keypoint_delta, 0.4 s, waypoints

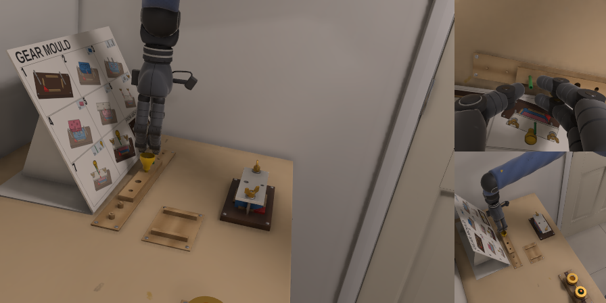R -113 357 868, 2 100 -3, -2 -3 -100, 16, tips 0 -20 177, 15 19 178, -15 18 178. Base. Camera 1243, 6 38 92, 99 -16 0

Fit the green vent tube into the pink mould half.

R501499500499501491499501508t500505500i500496500m500495500 B500500500
